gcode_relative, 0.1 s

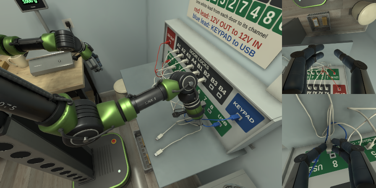R 626 -191 106, 39 14 -91, 1 99 16, 10, tips 0 -13 145, 12 15 146, -12 13 147. L 252 259 165, 37 -8 -93, 21 98 0, 24, tips 0 21 146, 12 -20 146, -12 -20 146. Base. Camera 319 -429 657, 16 63 -76, 95 -30 -5

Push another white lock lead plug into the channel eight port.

T1 G91 G1 X9.4 Y1.0 Z-3.1 A-0.6 B2.2 C0.4 S0.0
T2 G91 G1 X0.7 Y0.2 Z-0.2 A0.0 B0.0 C0.0 S24.1
